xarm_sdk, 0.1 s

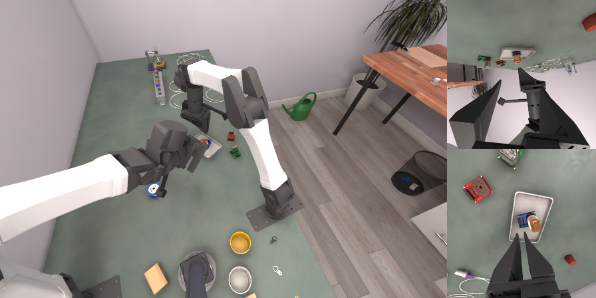R 439 -206 72, -4 10 -99, -70 71 10, 11. L 310 -81 142, 65 -53 -55, 74 58 33, 75. Camera -91 -33 640, 57 -27 -78, -43 -90 0
right.set_servo_cartesian([439.2, -206.2, 72.2, 174.5, 2.3, -135.4])
right.set_gripper_position(125)
left.set_servo_cartesian([310.1, -81.4, 141.8, 149.3, 50.4, 103.5])
left.set_gripper_position(850)

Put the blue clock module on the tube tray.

right.set_servo_cartesian([444.1, -208.1, 95.1, 175.4, 3.7, -135.1])
right.set_gripper_position(603)
